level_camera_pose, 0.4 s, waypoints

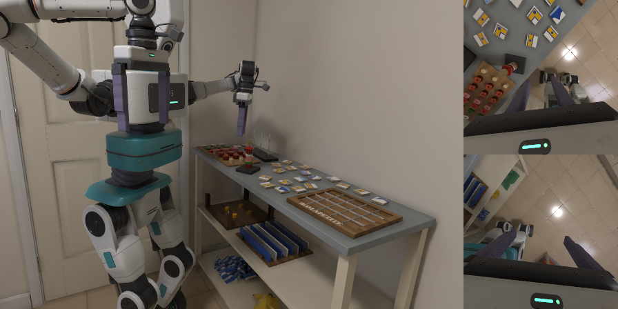R -201 114 694, 0 100 0, -43 0 -90, 128. L 48 228 1212, -6 100 0, -19 -1 -98, 54. Base. Camera 433, 1 26 97, 100 -4 0
R450529423500600500457500410128 L512557553494600500481499402054 B500500500

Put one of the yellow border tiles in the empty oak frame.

L513561589491600500493500400054
